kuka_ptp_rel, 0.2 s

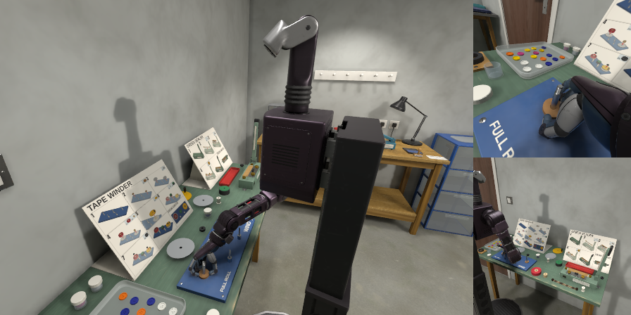R joints 11 16 -68 97 18 -41 41, 267 147 14, -29 40 -87, 81 58 0, 19, tips 14 17 91, 14 60 92, 5 37 55, -8 36 49, -18 34 45. Torso joints 793. Base. Camera -87 598 686, 43 -82 -38, -89 -46 1

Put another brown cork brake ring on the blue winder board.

GRIP(3.9)
SET_thumb({thumb_x 0.1, thumb_y 0.0, thumb_z 0.0})
SET_index({index_x -0.6, index_y 2.1, index_z 0.0})
